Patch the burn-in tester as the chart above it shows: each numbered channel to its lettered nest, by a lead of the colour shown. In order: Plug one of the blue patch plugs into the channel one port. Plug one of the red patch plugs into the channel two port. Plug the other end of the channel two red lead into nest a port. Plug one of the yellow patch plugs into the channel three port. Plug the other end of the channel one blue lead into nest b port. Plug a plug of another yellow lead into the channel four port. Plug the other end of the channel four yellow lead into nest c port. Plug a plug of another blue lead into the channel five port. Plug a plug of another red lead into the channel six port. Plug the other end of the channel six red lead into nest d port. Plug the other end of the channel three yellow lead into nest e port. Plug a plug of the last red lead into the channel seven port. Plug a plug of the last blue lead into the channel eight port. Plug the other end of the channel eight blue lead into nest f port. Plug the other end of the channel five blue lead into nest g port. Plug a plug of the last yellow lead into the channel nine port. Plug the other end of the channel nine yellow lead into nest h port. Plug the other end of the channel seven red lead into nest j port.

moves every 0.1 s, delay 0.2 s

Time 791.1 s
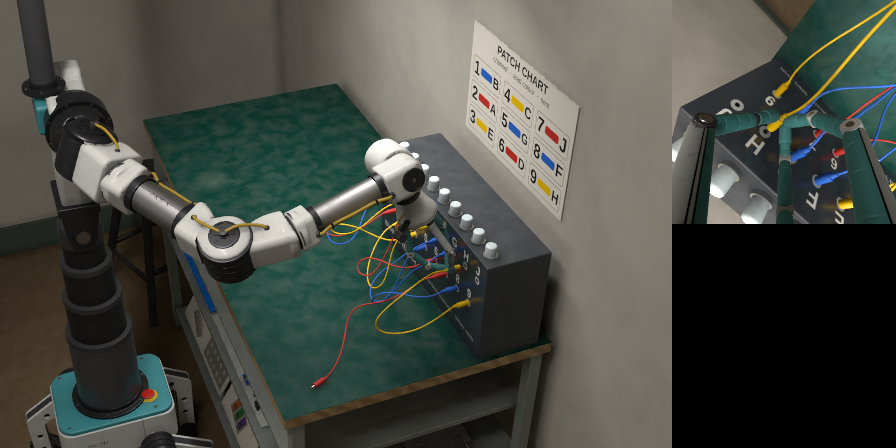C536 R558822654544590501450524583004t500488698i502505696m494505699e450772607

R505497502505500502500m520487489
R505497502507500502500t500520492i482486490m523485487
R505498501509500503500t500523491i479484488m526483486
R505498501510500503500t500525489i475482485m528481483
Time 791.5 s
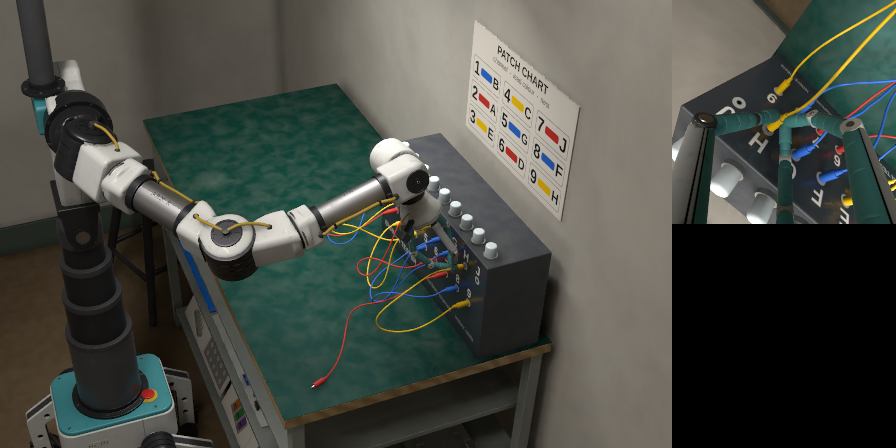C536 R559822654542591504450520584004t500488698i502505696m495506698e451773609

R505498501511500504500m528481484
R505497501511499503500
R505498502511499503500
R505498502511499503500
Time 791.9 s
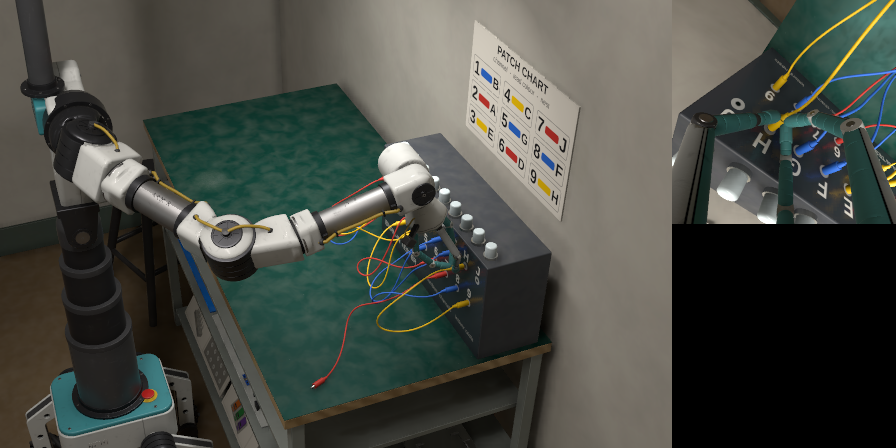C536 R560822654538591514449508586004t500489697i503505696m495506698e452773610

R505498502511500503500
R506498502511500503500
R506498502511500503500
R506498503511500503500
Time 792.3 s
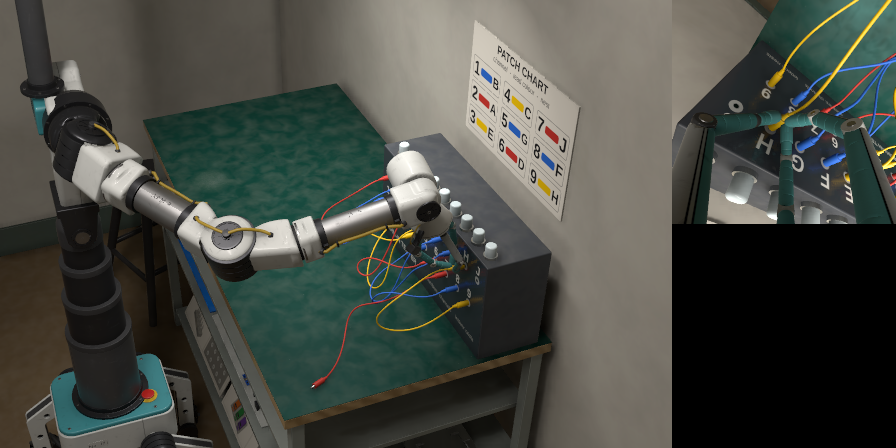C536 R560822654534591524449496586004t500490696i503506697m496506698e452774610

R505498502511500503500t500523491m527480483
R504497502510500503500
R504497503510499503500
R505497503509499503500
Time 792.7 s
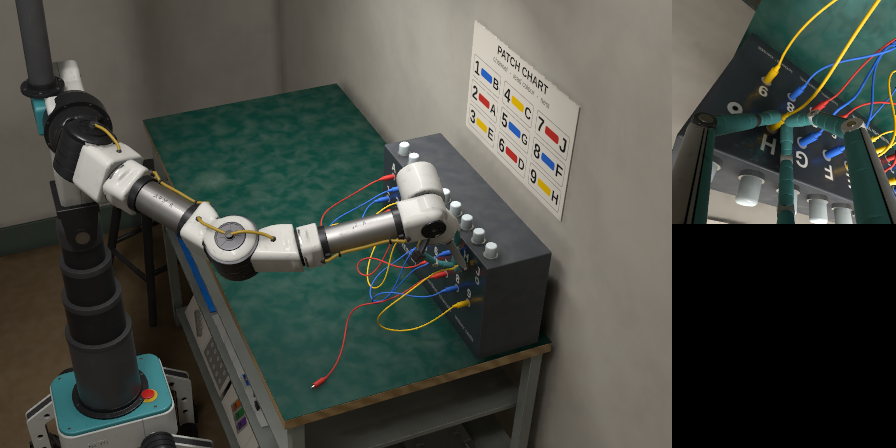C536 R561822654530589534450484585004t500490696i503506697m496507698e453775612

R505497504509500502500
R505497504508500502500
R505497504507500501500
hold
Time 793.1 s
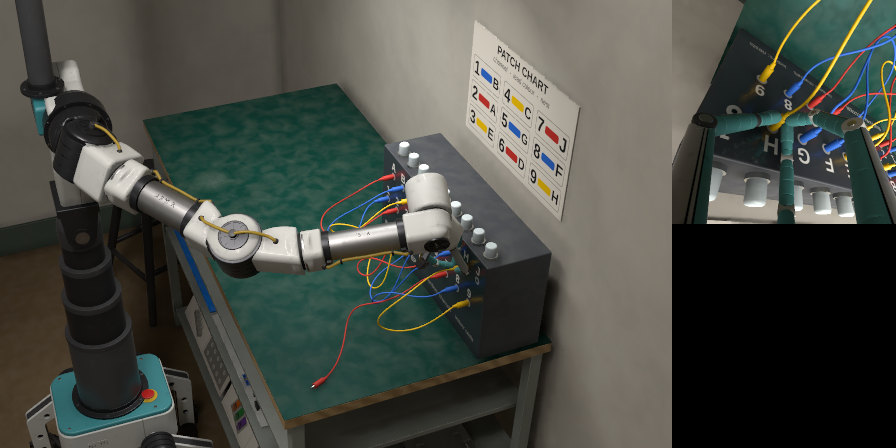C536 R561822654526587542450475583003t500490696i504506697m497506698e454775614

hold
hold
hold
R500497504t500516494i478486489m520485489
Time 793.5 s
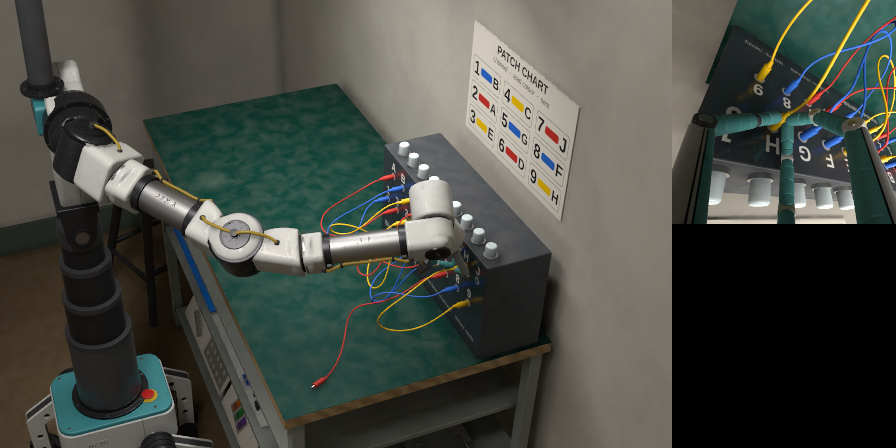C536 R562822654525586545451471582004t500490696i505506697m497506698e455776615

R496497503t500506498i492495497m507495497
R495497503t500499500i501500500m499500500
Rt500499500i501501500m499501500
Rt500499500i502501500m499501500
Rt500499500i502501500m499501500
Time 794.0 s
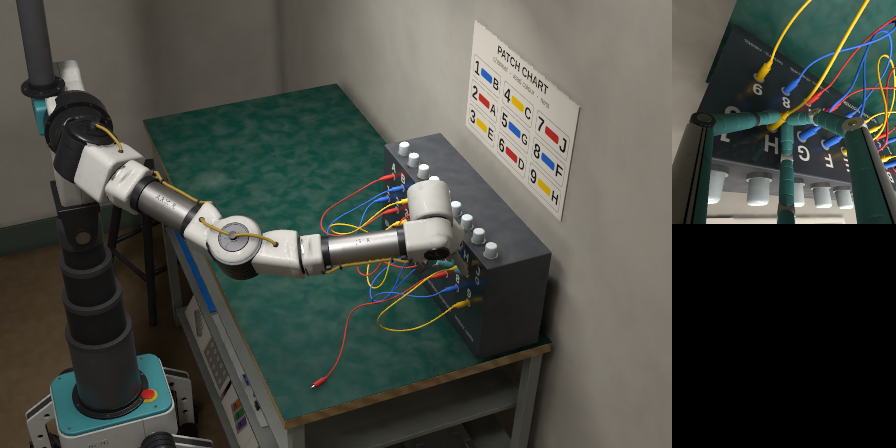C536 R561822654526585545451472582008t500487697i506507698m495507698e454776613

Rt500496500i506503500m494503500
Rt500492501i508503501m490503500
R498498501t500491502i508502501m490502501
R497496500t500495502i505501501
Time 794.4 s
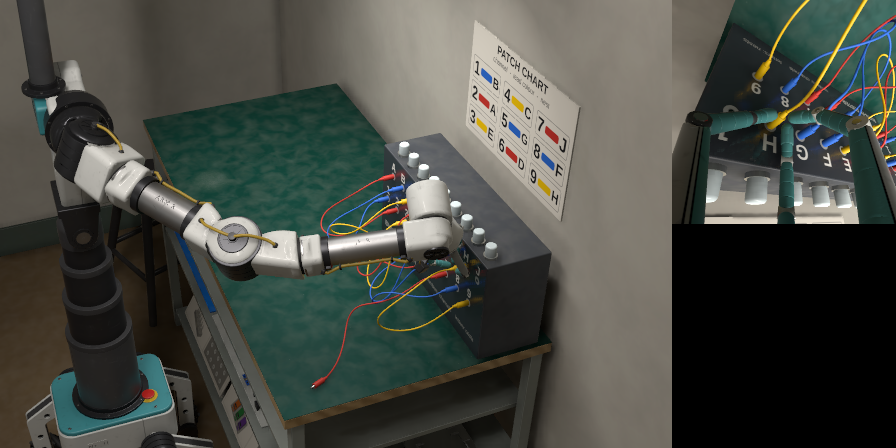C536 R561822655526585546450471582022t500480698i513510698m488510698e454776613

R494489498500499500500t500500501i503500501m494500501
R488481496499497500500t500503501m494500501
R473474489499489500500m495500501
R459472484498480499500t500502500m499500500
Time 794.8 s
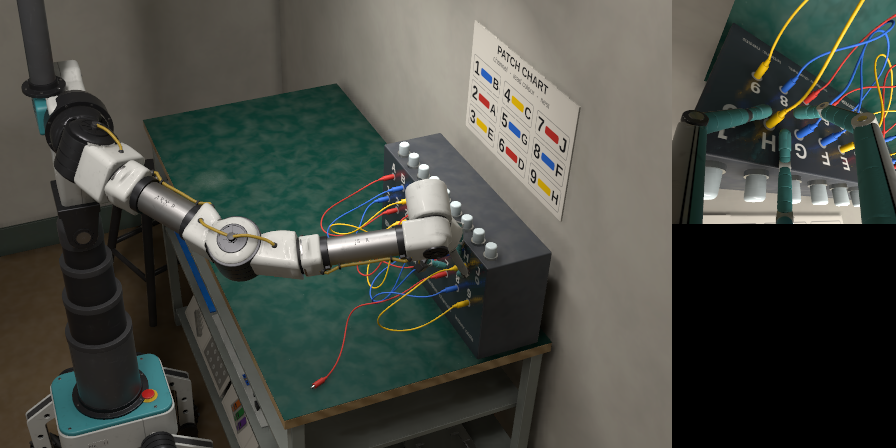C536 R560820654526585546450471581029t500478699i517510699m483510699e453776612

R453479479497470498500m501500500
R456489480497463498500
R465501483497458497500
R473510487497456497500
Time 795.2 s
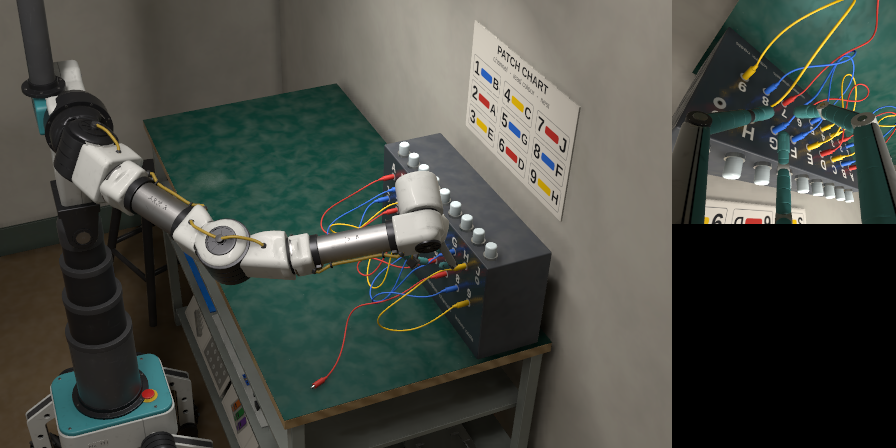C536 R545813648512586549425475562028t500480699i518510699m482510699e449773606

R477516490497456496500
R479517491497456496500
R480518491498456496500
R480518491498456496500
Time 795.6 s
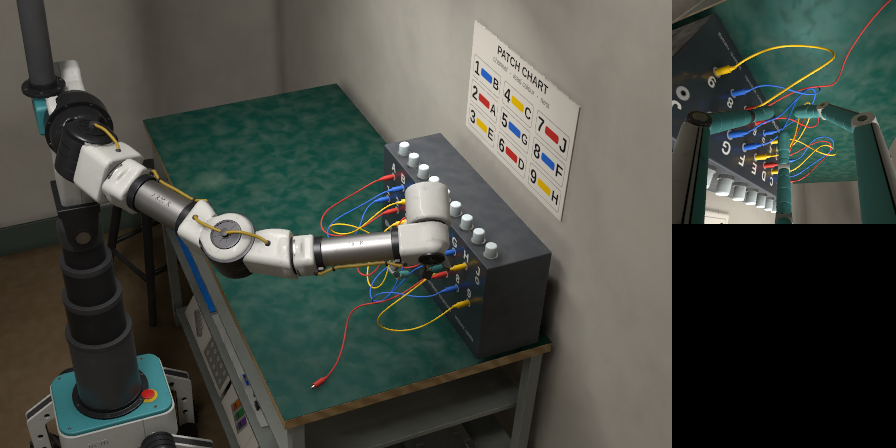C536 R538817644495588548406479527028t500480699i518510699m482510699e453771611

R480518492499456495500
R479518492500456495500
R479518492500456495500
R479518492501456495500
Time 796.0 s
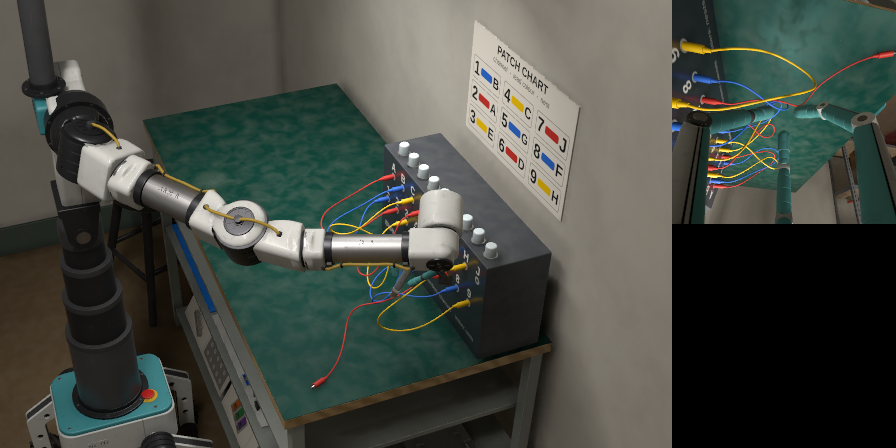C536 R531824641477589540403484480028t500480699i518510699m482510699e457769617

R479518492501456495500
R478519492501456496500
R478519492502456496500
R478519492503457497500
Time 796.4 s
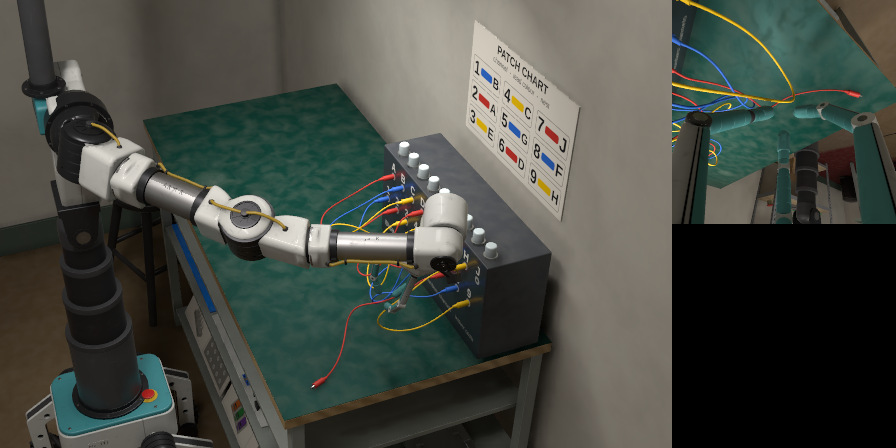C536 R524831637465590525426490433028t500480699i518510699m482510699e459770620

R478519493503457497500
R478519493504456497500
R477519493504456498500
R477518492504456498500
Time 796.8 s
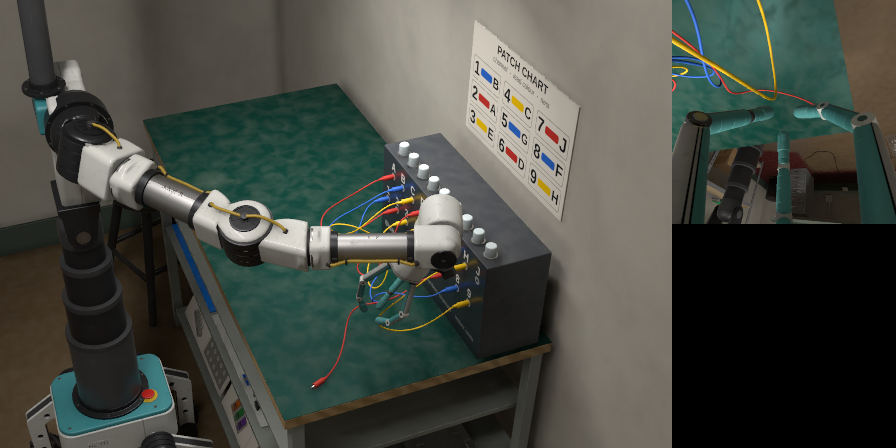C536 R517838633459591510465494406028t500480699i518510699m482510699e457772617

R477518493504456499500
R477518492504457500500
R477519493505457501500
R476519492505457501500
